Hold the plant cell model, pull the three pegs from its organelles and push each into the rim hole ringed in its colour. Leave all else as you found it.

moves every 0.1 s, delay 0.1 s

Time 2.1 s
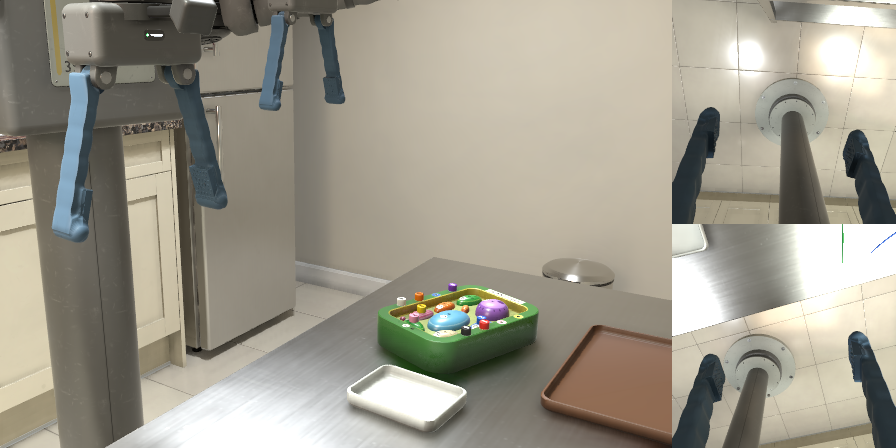C515 R460537391500600500437500422124e379492396 L488523501500600500437500422124e526470574

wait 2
L499501499500500501500
L496503497499500503500
L493505495498500505500e501504502
L490507493497500507500e501505504
L487509491496500509500e501506505
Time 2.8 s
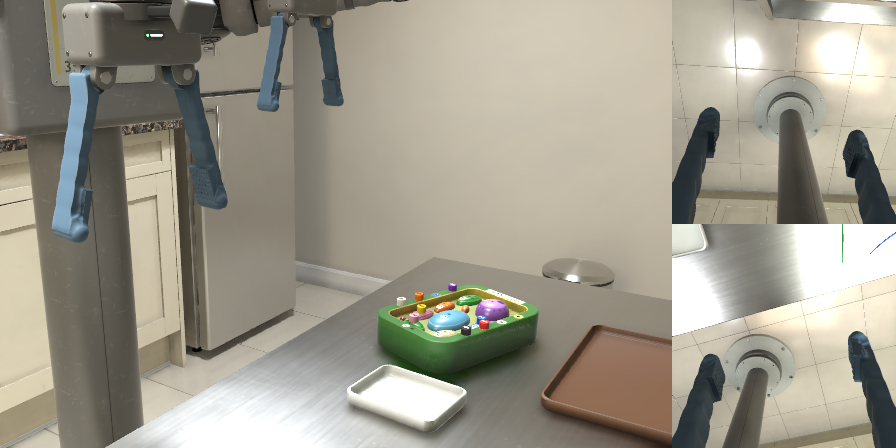C515 R460537391500600500437500422124e379492396 L487523501498600500437498422124e527471574

L483510489494500512500e502510506
L479511486493499515500e502513508
L475510484492498518500e502515509
L472509481491496520500e502517510
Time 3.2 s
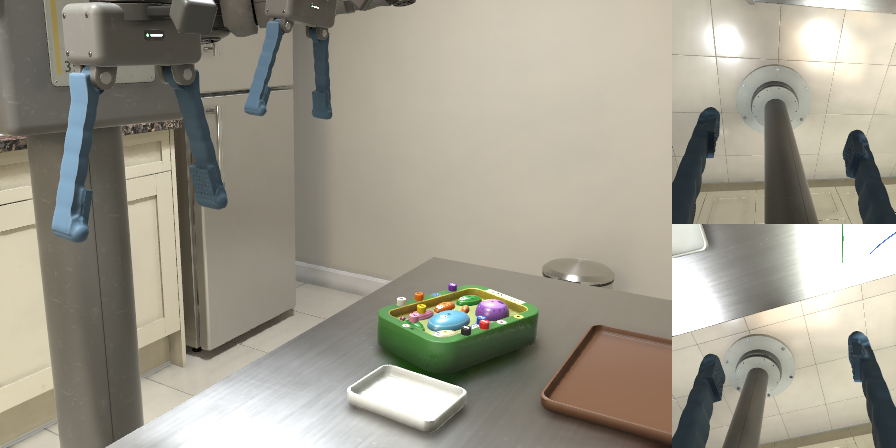C515 R460537391500600500437500422124e379492396 L482527497486599494438487423124e527473575

L469506478490495523500e502518511
L468503475489492526500e502520512
L467498472488489528500e502521514
L468493469487486531500e501522515
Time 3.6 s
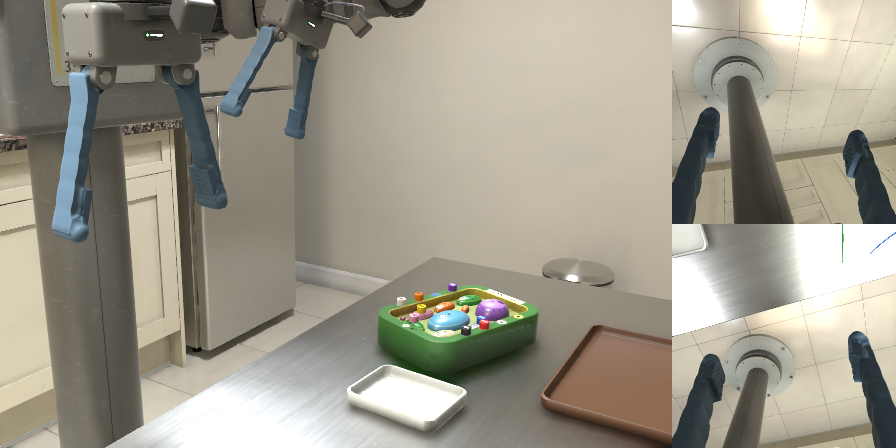C515 R460537391500600500437500422124e379492396 L472529491464592483448466422124e528478578

L471487465487483533500e501523516
L478481461487480535500e500524517
L487476457488476536500e500524516
L497472453489473537500e499524515
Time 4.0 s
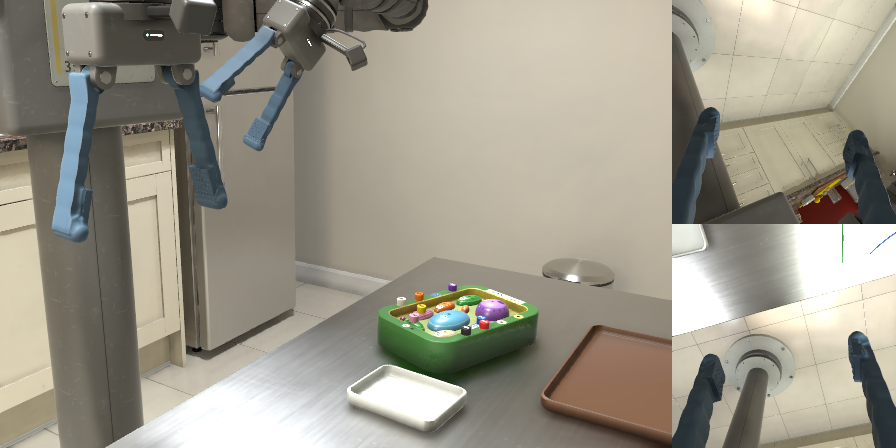C515 R460537391500600500437500422124e379492396 L463526480440572465477442422124e528485582

L509469448489470538500e499523512
L522466443490467538500e499521507
L536466439491465538500e499519501
L549468435493463537500e499516494
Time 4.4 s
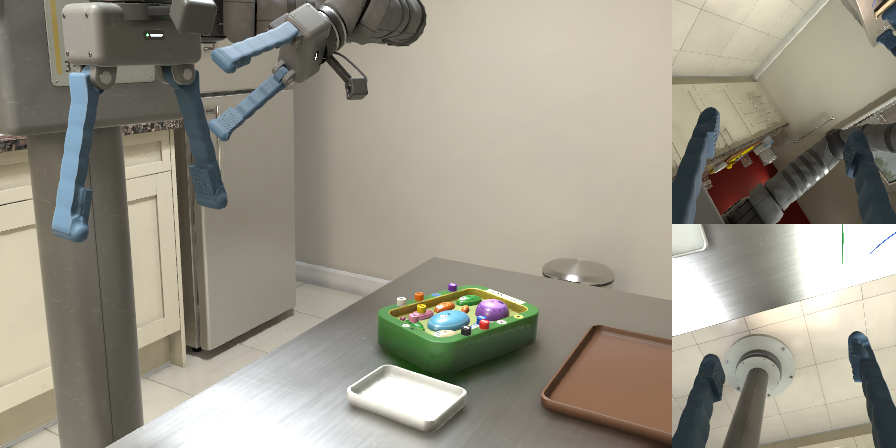C515 R460537391500600500437500422124e379492396 L462518467432545442518434427124e528491585

L560473432495462536500e500514485
L569479431497461534500e500511477
L575488432499460531500
L579498435501460529500e499507465
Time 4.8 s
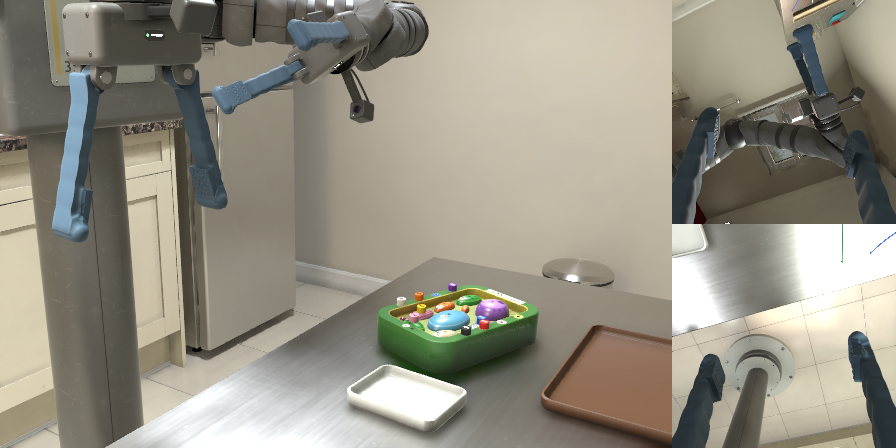C515 R460537391500600500437500422124e379492396 L477508446448515416568447449124e528495582

L579508441504460526500e498505462
L577519449507461524500e496504460
L573529458509463522500
L566536468511465519500
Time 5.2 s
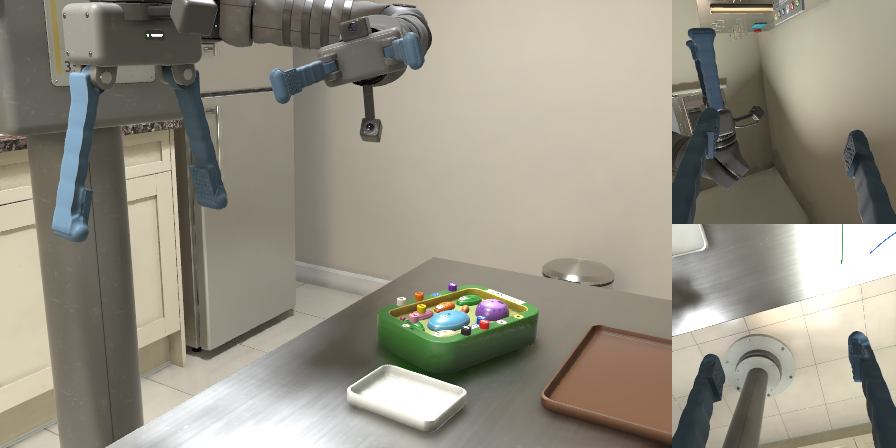C515 R460537391500600500437500422124e379492396 L504508424489506401597478487124e527497570

L559541477513467517500e493500462
L551543485514469514500e492499464
L543544492515471513500e492499467
L535543498515474511500e492499469
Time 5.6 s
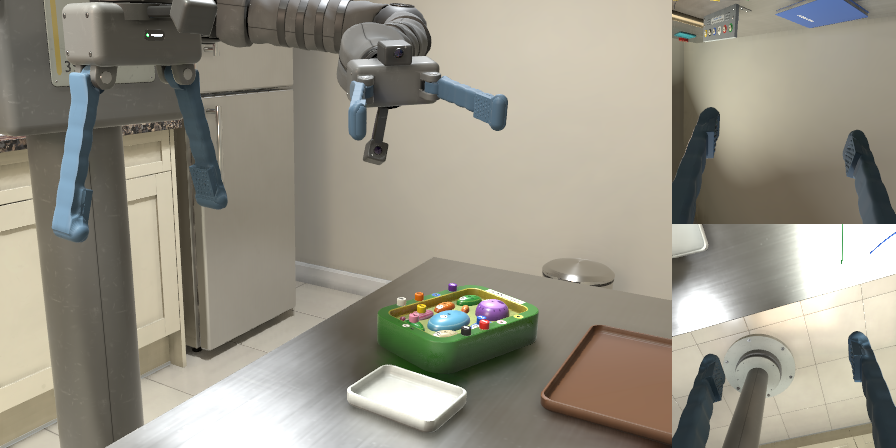C515 R460537391500600500437500422124e379492396 L524519415522520404598497521124e525497559

L527539502515478509500e492498472
L521535505514481507500
L516530506513484506500
L511526507511487505500
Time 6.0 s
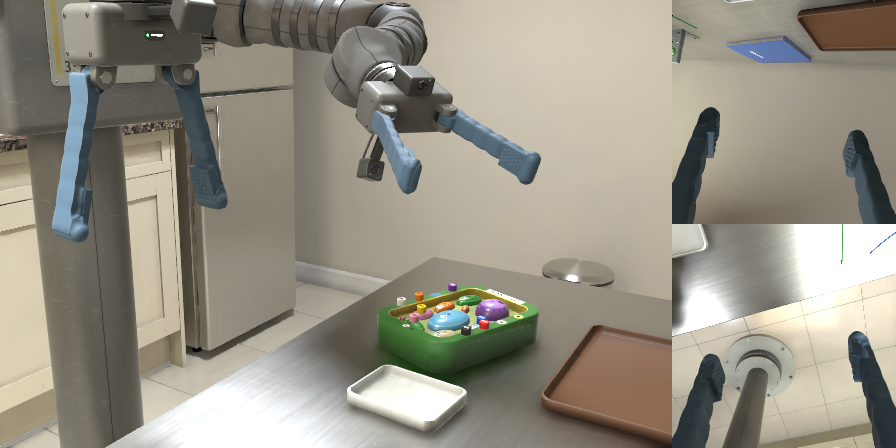C515 R460537391500600500437500422124e379492396 L533531414540535415590502543124e523497550

L509520507509489504500
L505515505507492503500
L504510504505495502500
hold
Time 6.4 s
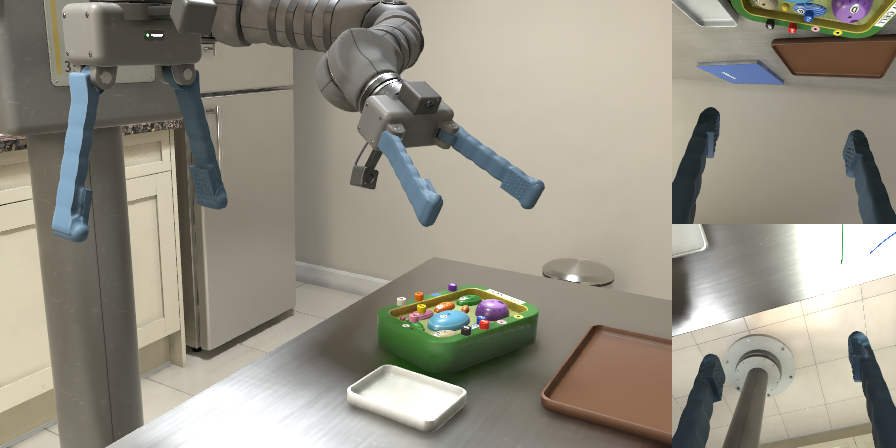C515 R460537391500600500437500422124e379492396 L537540417549548427582501557124e521496545

hold
hold
hold
R518501507499496498500 L502513499
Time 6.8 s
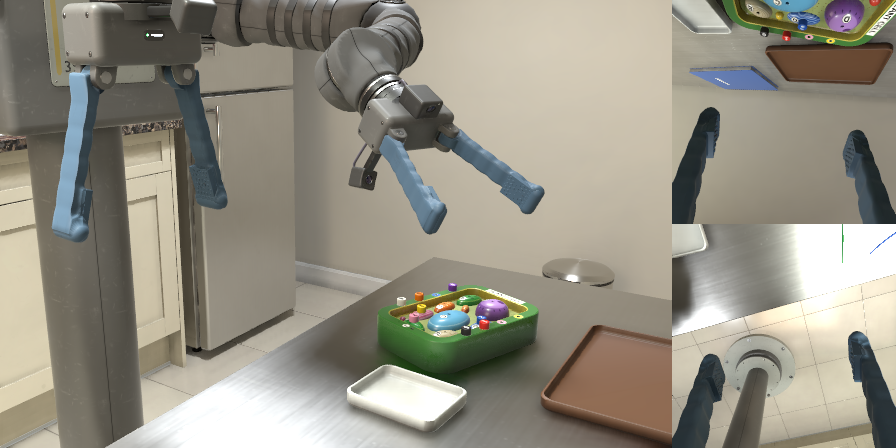C515 R460537391500600500437500422124e379492396 L538541417550550430581500558124e521496544

R536503514498491497500 L503526499500499500460
R549505520496485494500 L503538499500499500460
R551507520495481492500 L503541500500499500460
R546508518494478490500 L501537500
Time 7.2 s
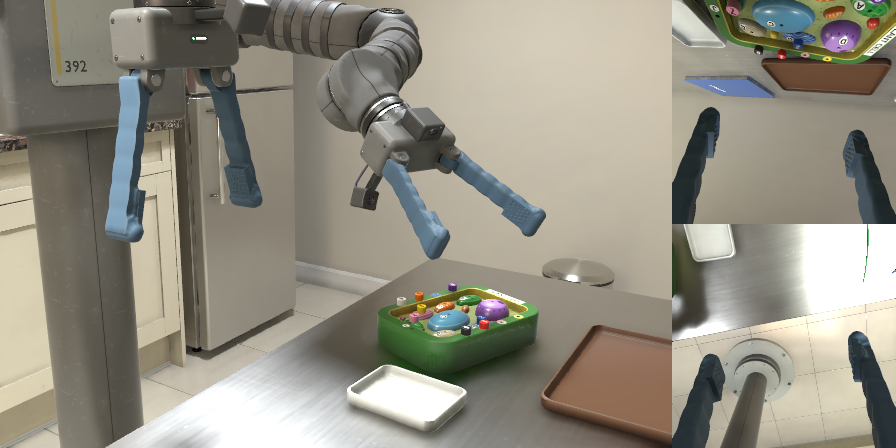C515 R468538394503600499443500418124e386493397 L539547417551550430581500559124e520500544

R542509516495477490500e521528511 L501531500500500500460
R538510515495476489500 L500520500500500500460
R535510514496476489500 L499511500500500500460
R533510513497476489500 L500504500500500499460
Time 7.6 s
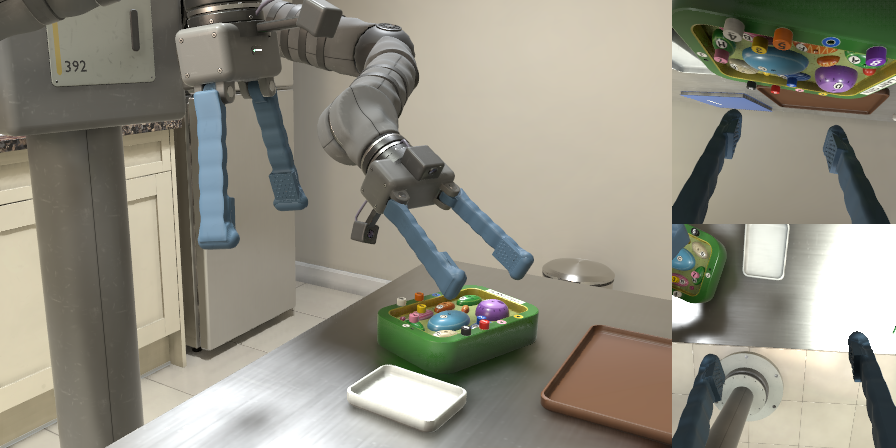C515 R484541400515599495468500405124e394501401 L539558417551550430581500559084e519506543

R532510513498477489500 L500502501500500500460
R531511512498477488500 L500501501500500500460
R530512512499477488500 L500500500500500500475
R529513512500476488500
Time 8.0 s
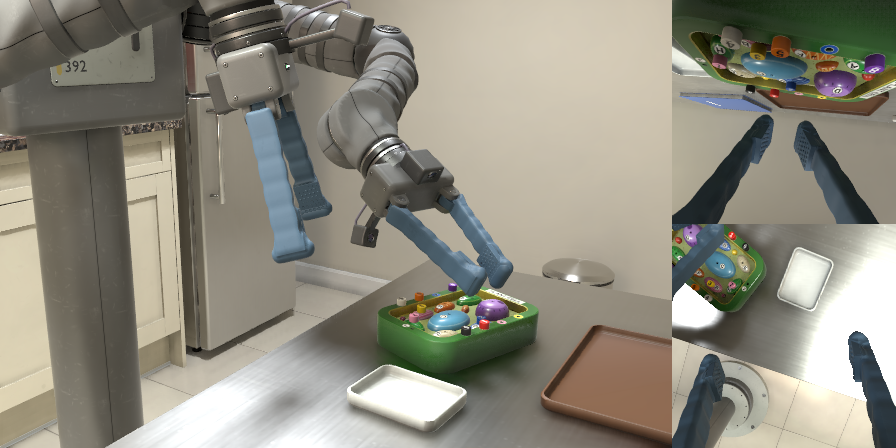C515 R493543403526596498490500400124e397509404 L539559417551550430581500559023e518507543

R528513512501476488500 L500500500
R528514512501476488500
R527515512502477488500
R528517512502477488500
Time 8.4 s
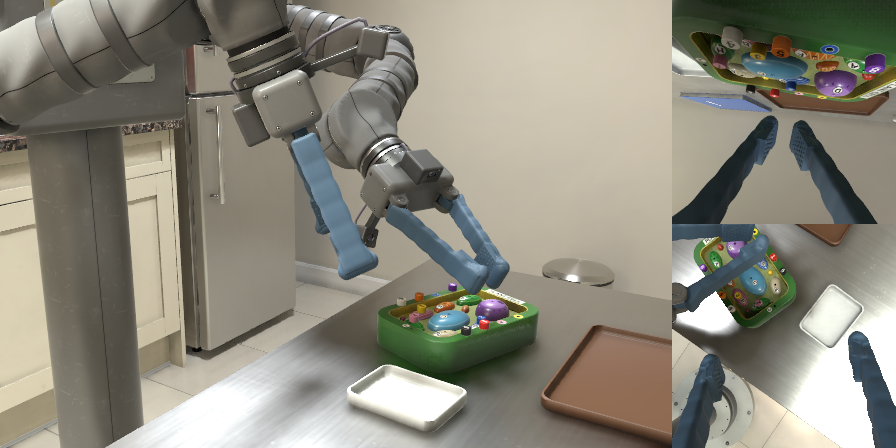C515 R503548408539592509520501402124e399517408 L539559417551550430581500559014e518507543

R527520512503477489500
R528523513504477489500
R527527513504477490500
R524530512504481491500
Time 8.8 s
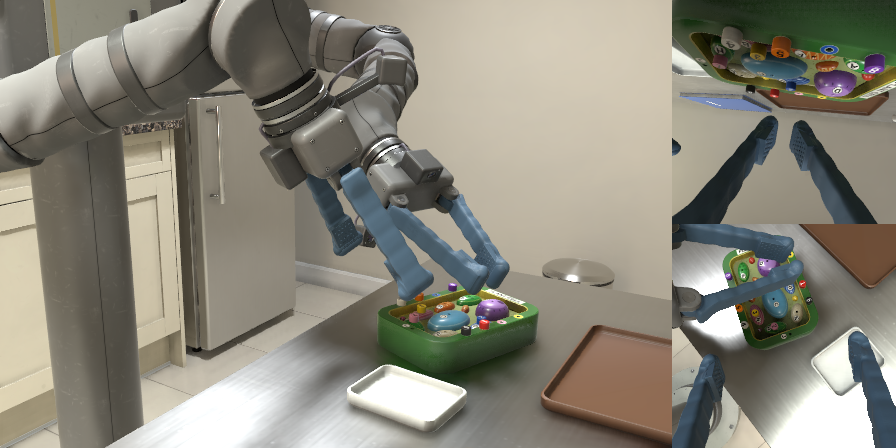C515 R512555411545586523545501410124e404523413 L539559417551550430581500559014e518507543

R520531510503486493500
R512524507502492496500
hold
R502505501
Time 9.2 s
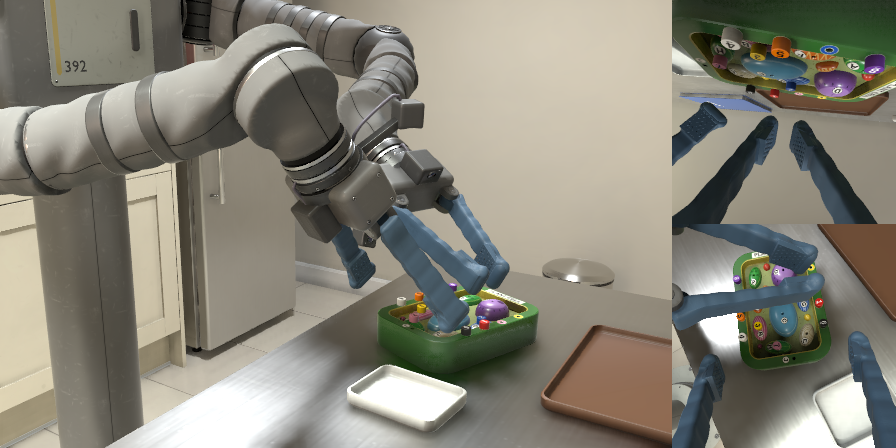C515 R517563414546582533558500418124e409526418 L539559417551550430581500559014e518507543

hold
hold
hold
R502509502 L500507500
R504517503 L500513499
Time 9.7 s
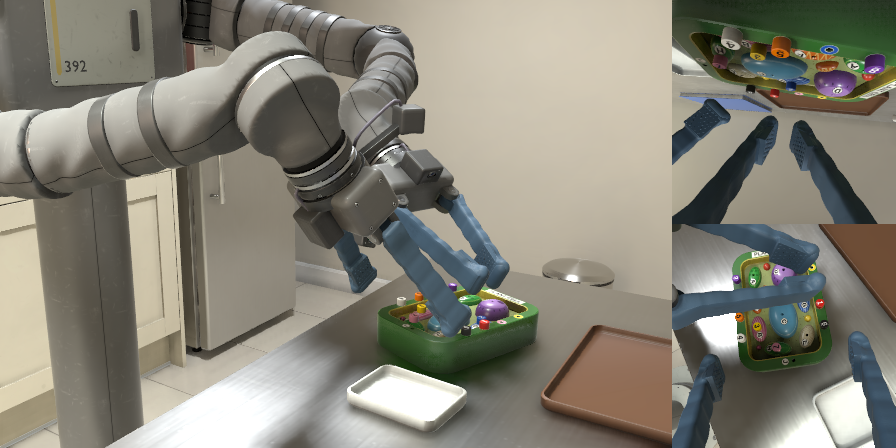C515 R518564415547582533558500419124e410526419 L539559417551550430581500559014e518507543

R506524504 L500517499
R507524504 L500515499
R506522503 L500510500
R505517503
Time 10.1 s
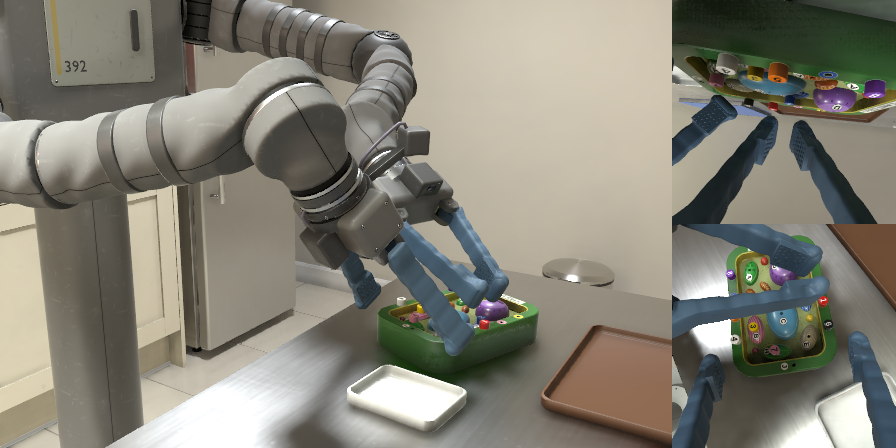C515 R519570416546582534558500419124e411528421 L539563417551550430581500559014e517509542

R503511503
hold
hold
R500501500
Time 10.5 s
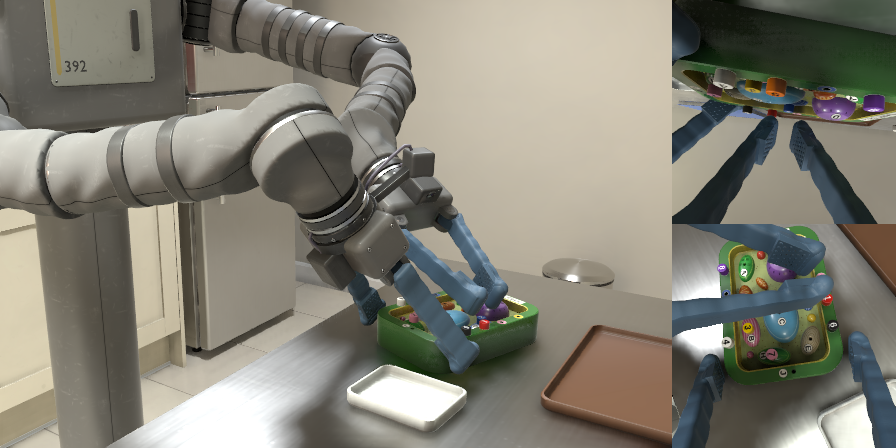C515 R521574417546582534558500419124e412530423 L539564417551550430581500559014e517510542

hold
R500501500500500500481
hold
hold
hold
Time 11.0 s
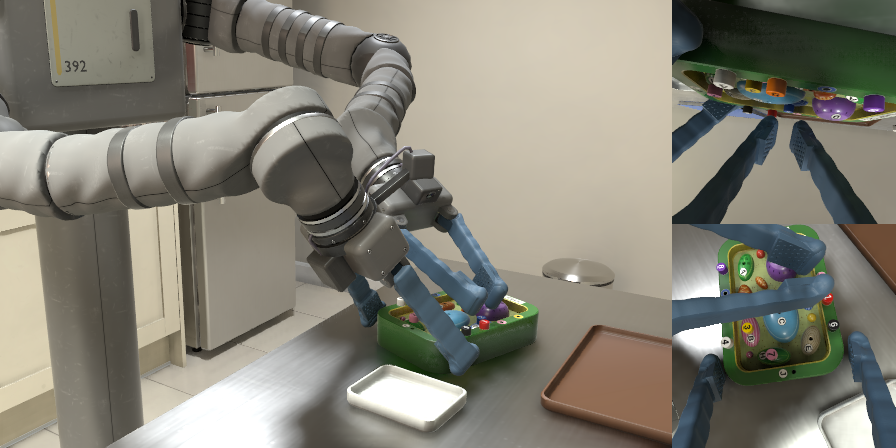C515 R521575417547582533558500419124e412530423 L539564417551550430581500559014e517510542

hold
hold
R500500500500500500492
hold
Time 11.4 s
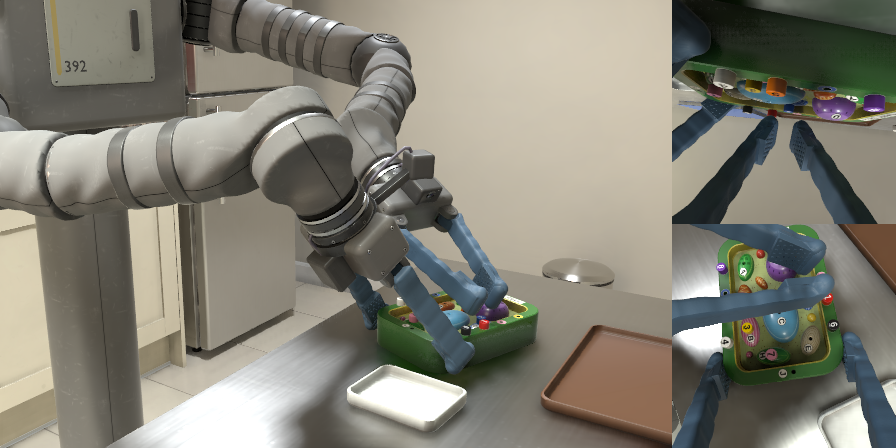C515 R521575417547582533558500419111e412530423 L539564417551550430581500559014e517510542

hold
L500504500
R500501500 L500509500
L500511500
R501502500 L500510500
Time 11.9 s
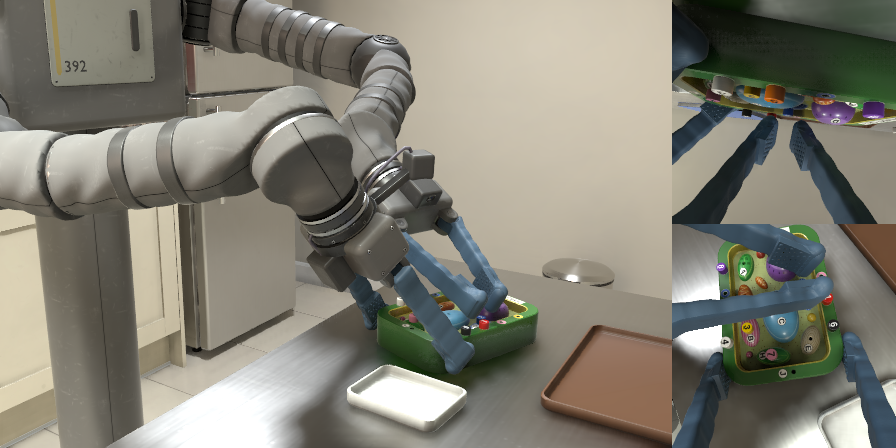C515 R521575417547582533558500419111e412530423 L539566417551550430581500559014e517511542

L501507500
hold
hold
R500502500
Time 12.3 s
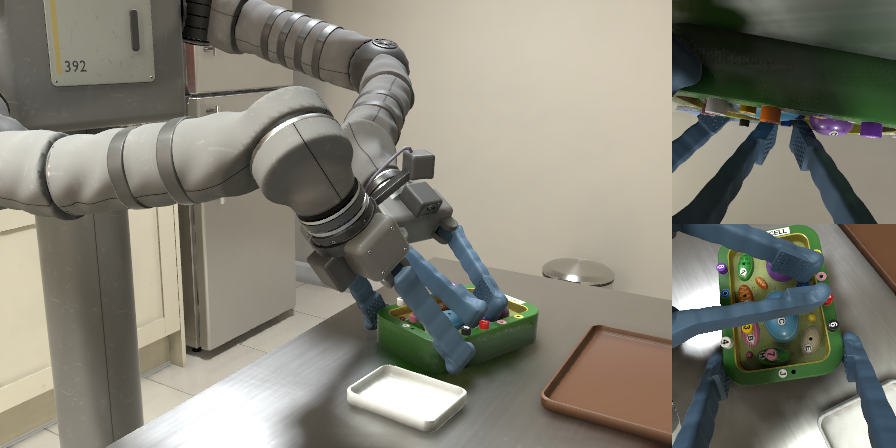C515 R521575417547582534558500419111e412530423 L539568417551550430581500559014e516512542

L499501500500500500493
hold
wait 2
L500500500
hold
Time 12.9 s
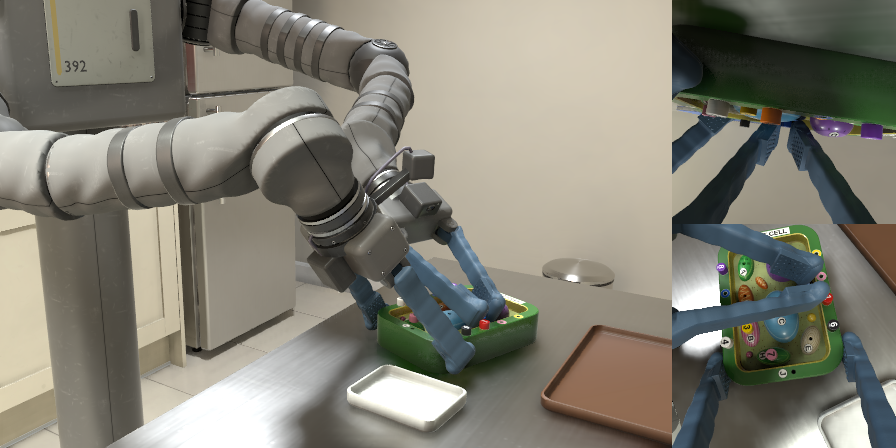C515 R521575417547582534558500419111e412530423 L539568417551550430581500559009e516512542

hold
L500500500500500500497
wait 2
L500497500
L500494500
L500490500
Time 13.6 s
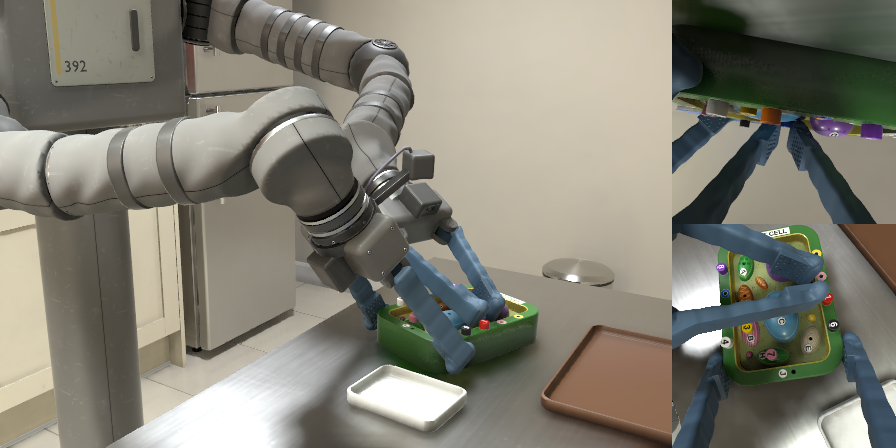C515 R521575417547582534558500419110e412530423 L539568417551550430581500559009e516512542

L500486500
L500484500
L500484501
L498485505500498500500
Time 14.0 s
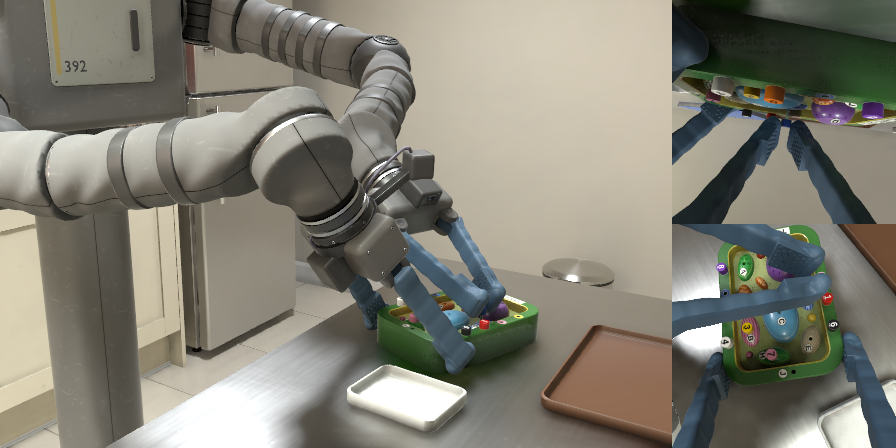C515 R521575417547582534558500419110e412530423 L539565417551550430581500559009e517510542

L495488511500495500504
L490491520500489500500
L486493528500484500500
L483496534500479500500
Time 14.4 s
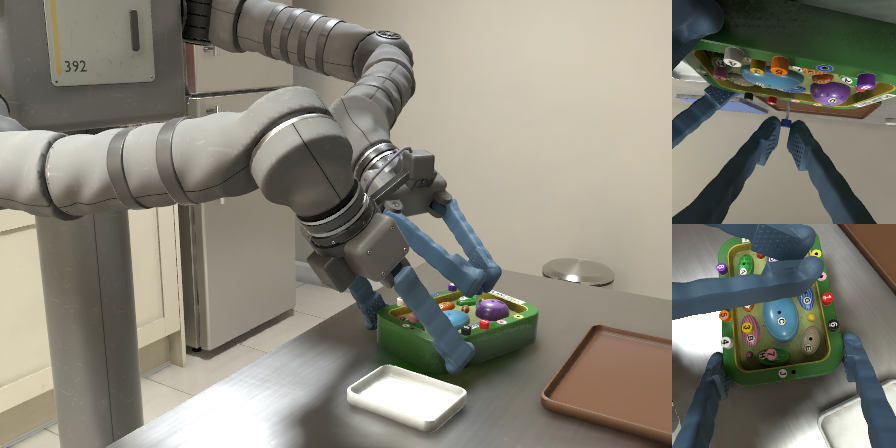C515 R521575417547582534558500419110e412530423 L538560419553550431579500561009e518509544

L483498537500478500500
L484501533500480499500
L487503528500484499500
L491506518
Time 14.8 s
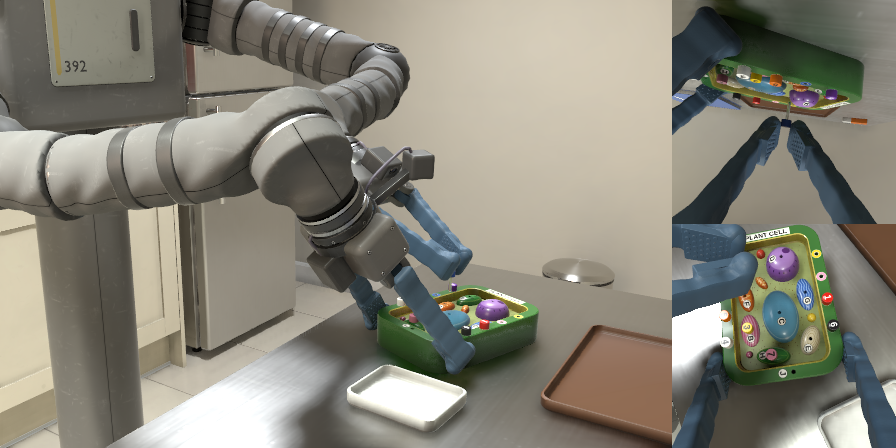C515 R521575417547582534558500419110e412530423 L532559431567550445563500578009e517515544

L496506510e496506497
L498505504
L500503501501499500500
hold
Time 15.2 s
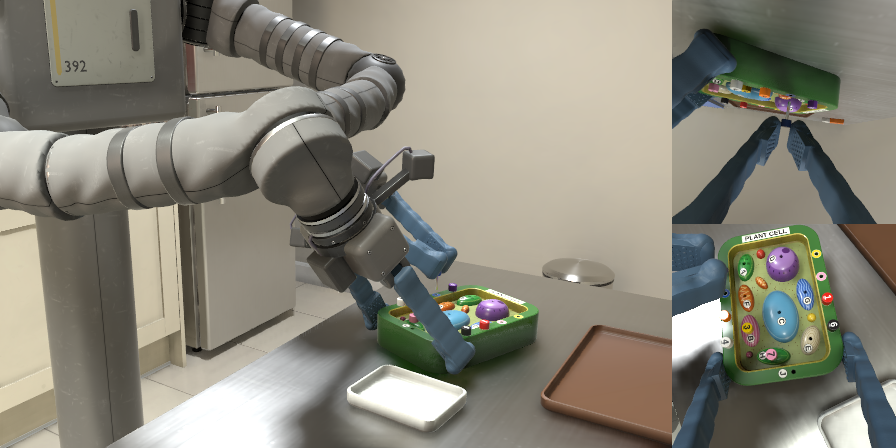C515 R521575417547582534558500419110e412530423 L530561435572549451556500583009e515518544

hold
hold
L500501499
L500503499
L500506499
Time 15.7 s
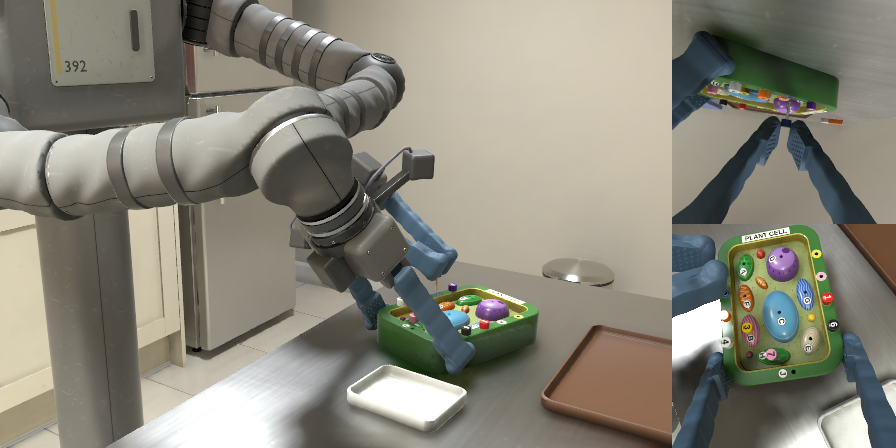C515 R521575417547582534558500419110e412530423 L530561435572550452556499583009e515518543

L500508500
hold
L500504500
hold
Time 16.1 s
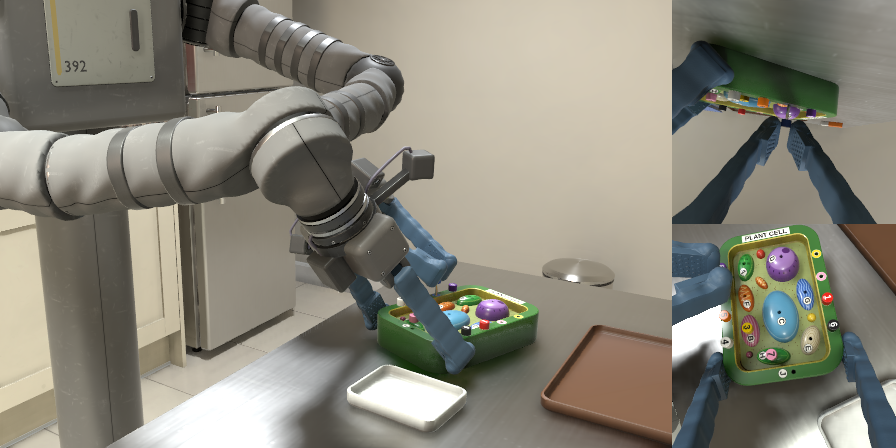C515 R521575417547582534558500419110e412530423 L530563435572550452556499583009e515519543

hold
hold
L500504500
L500507500
L500509500
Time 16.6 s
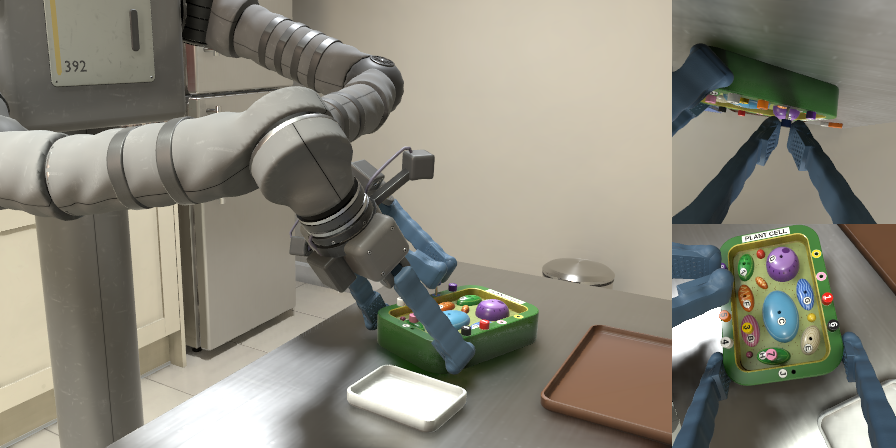C515 R521575417547582534558500419110e412530423 L530564435572550452556499583009e515519543

L500510500
hold
L500505500500500501510
L500503500500500501505
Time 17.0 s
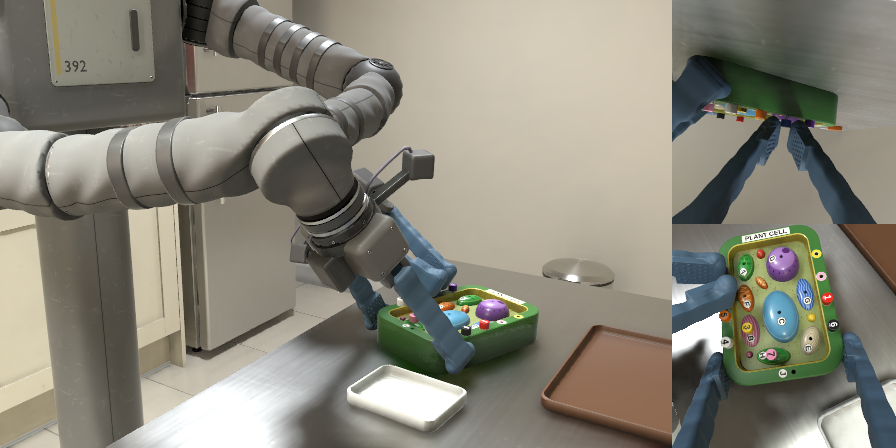C515 R521575417547582534558500419110e412530423 L530566435572550452556499583009e514520543

hold
hold
L500501500
hold
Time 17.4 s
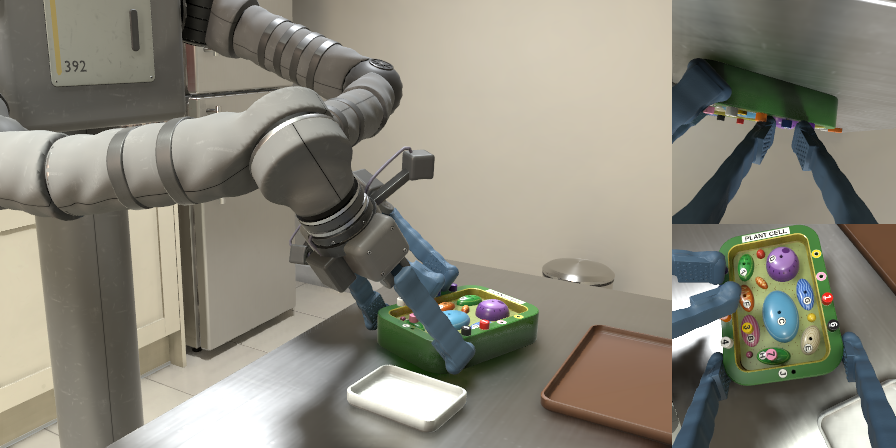C515 R521575417547582534558500419110e412530423 L530567435572550452556500583017e514520543

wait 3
L501494500
L502489500
L502488499
hold
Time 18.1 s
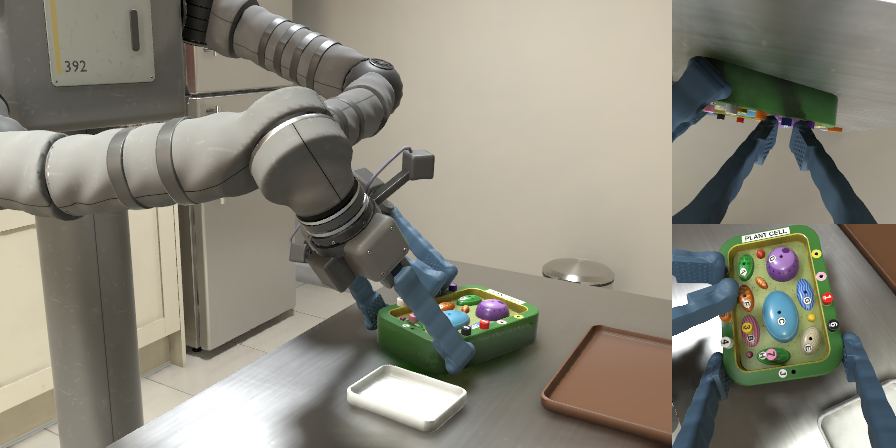C515 R521575417547582534558500419110e412530423 L530566435572550452556500583014e514520543

L501497499
hold
L501500500500500499486
hold
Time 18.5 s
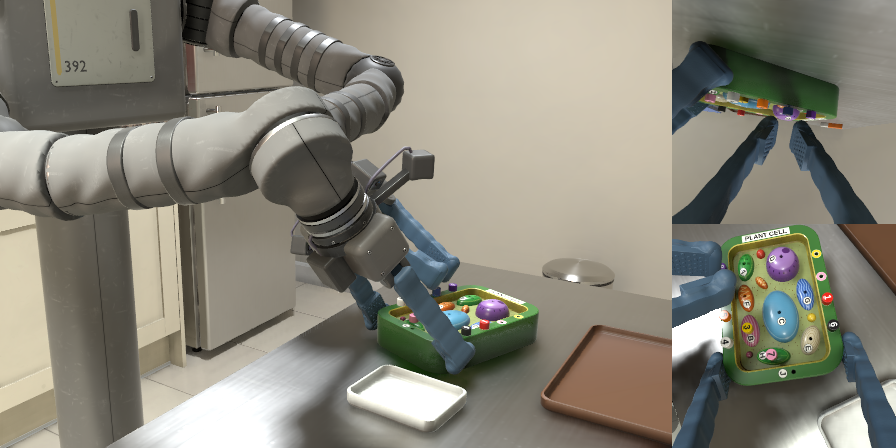C515 R521575417547582534558500419110e412530423 L530564435572550452556500583014e515519543

hold
L500500500
hold
L500503500
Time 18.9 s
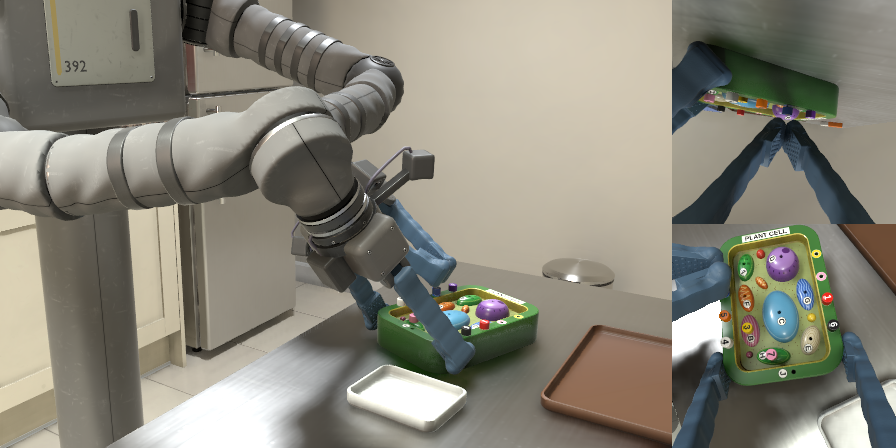C515 R521575417547582534558500419110e412530423 L531564435572550452556499583000e515519543

L500506500
L500508500
L500508500
hold
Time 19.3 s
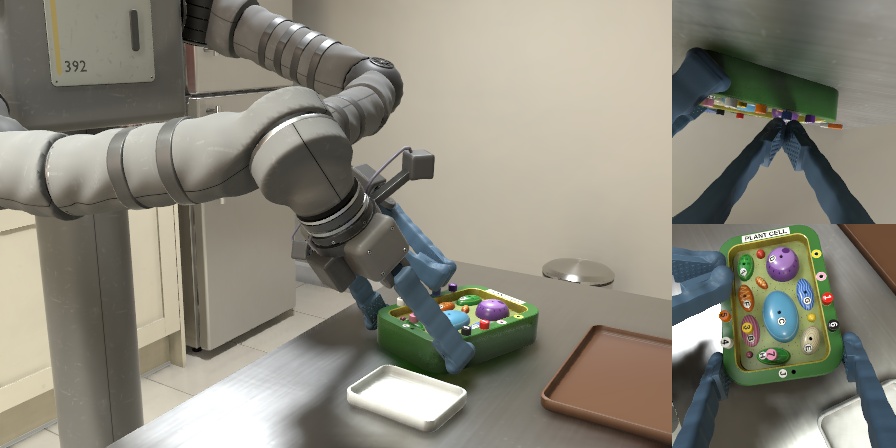C515 R521575417547582534558500419110e412530423 L531565435572550452556499583000e514519543

hold
L500504500500500501500
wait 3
L500499500
L500494500500500501500
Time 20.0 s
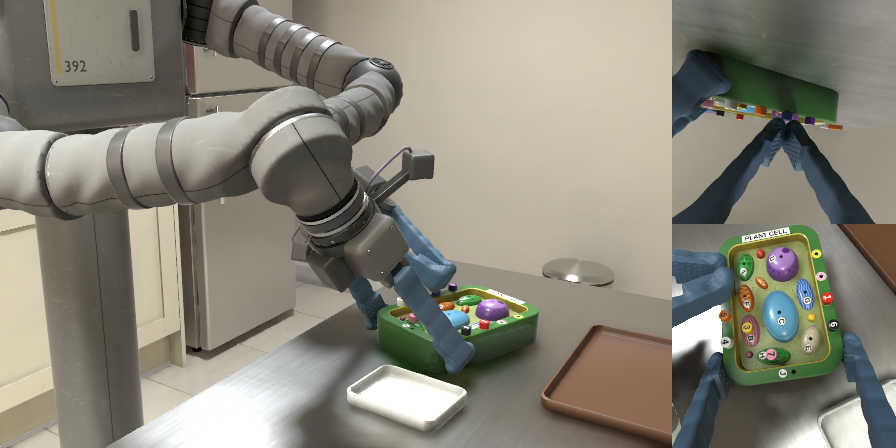C515 R521575417547582533558500419110e412530423 L531565435572550452556500583000e514520543

L498490498499499505500
L498486496496498509514
L496488494494496516500
L496491492493495520500
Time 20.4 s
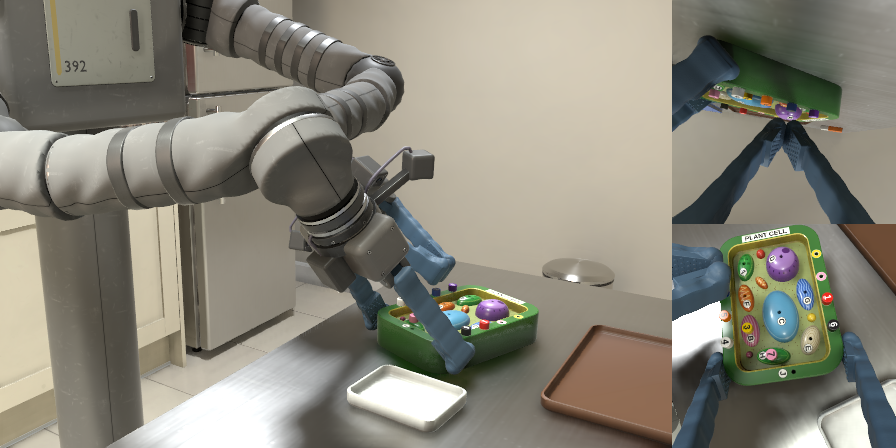C515 R521575417547582534558500419110e412530423 L530562434570553451555505584000e515519543

L495495492493494523500
L495497492493493524500
L495498492494492524500
L495498492492489525500e500495497
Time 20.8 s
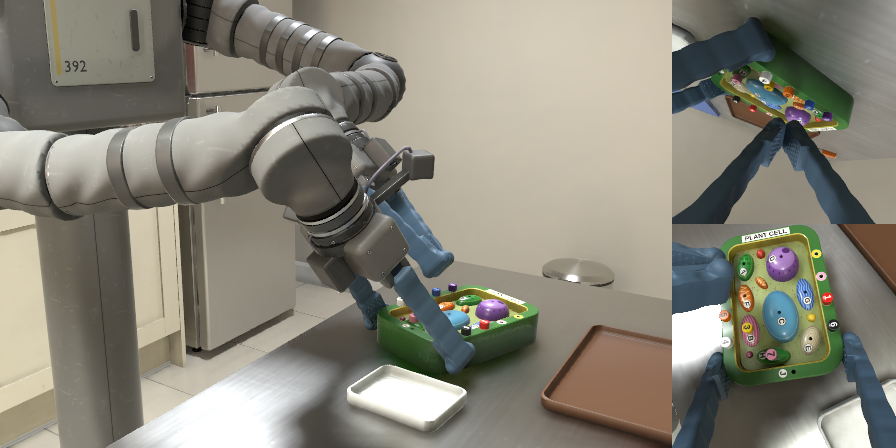C515 R521575417547582534558500419110e412530423 L528561432558565451545524586000e515517543

L497499494484478528500
L498499497475465531500
L499500499468454534500
L499501500465449535500
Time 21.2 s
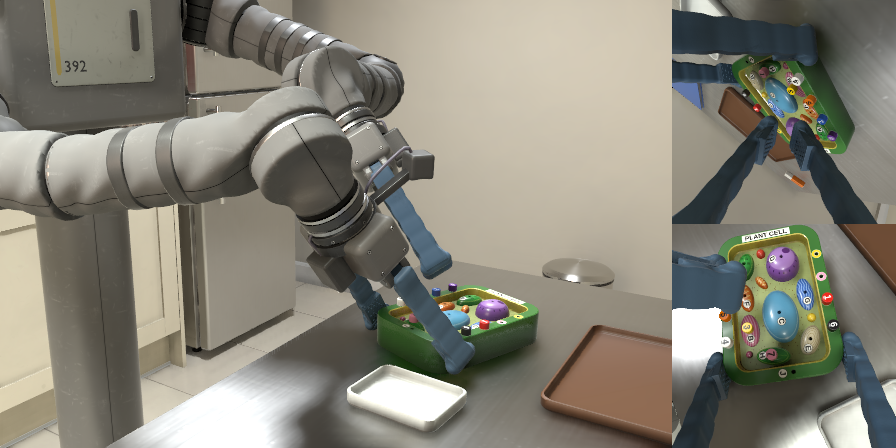C515 R521575417547582534558500419110e412530423 L527560430549573452511549586014e515518543

L500501500464446535500
L501501500464446535500
L501500500464445535500
L501500500465447535500
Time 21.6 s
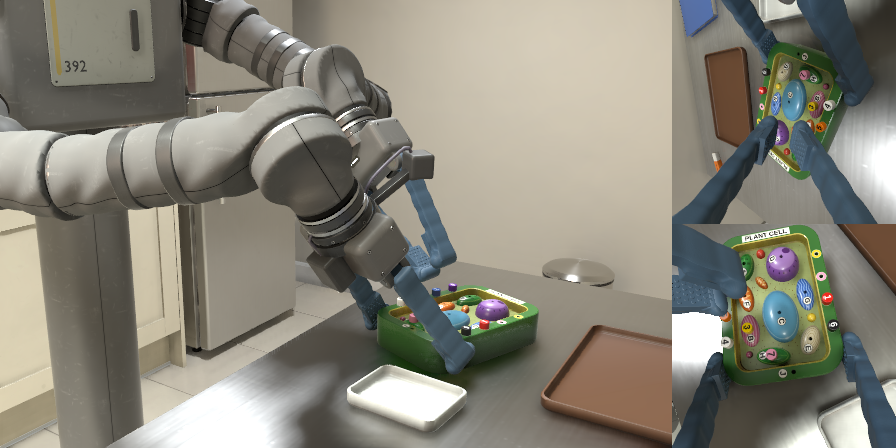C515 R521575417547582534558500419110e412530423 L527560430548573452445568549014e510528542

L499501498474458532500
L497501496484471528500
L496501494492482525500
L495502493496486524500
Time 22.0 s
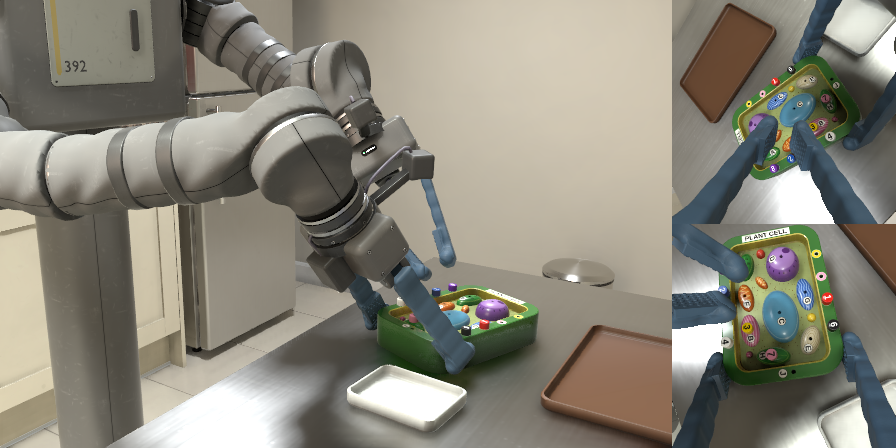C515 R521575417547582534558500419110e412530423 L527560429544576453413549499014e503536540

L495502492498488524500
L495503492499488524500
L494504492500488523500
L495505492500488523500
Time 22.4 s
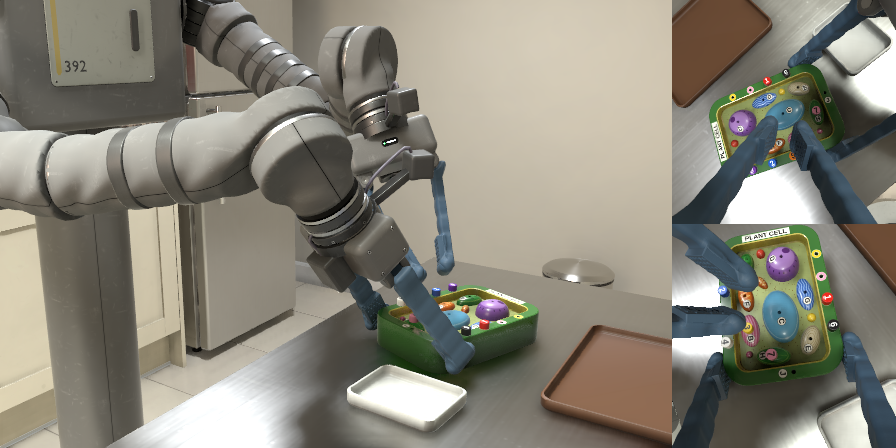C515 R521575417547582534558500419110e412530423 L525561427529585456404525485014e501535535

L494508492501489521500
L495511493501491518500
L496512495501494511500
L498510497
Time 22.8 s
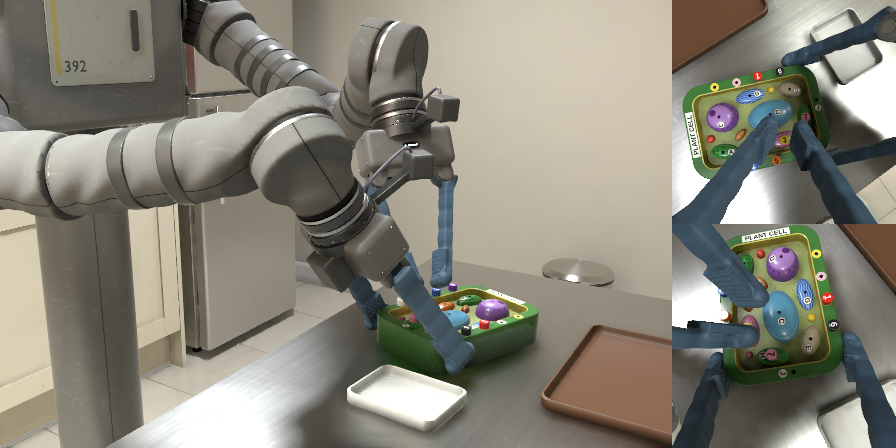C515 R521575417547582534558500419110e412530423 L524563425515590459403505475014e499532529

L500507499500498502500
hold
hold
hold
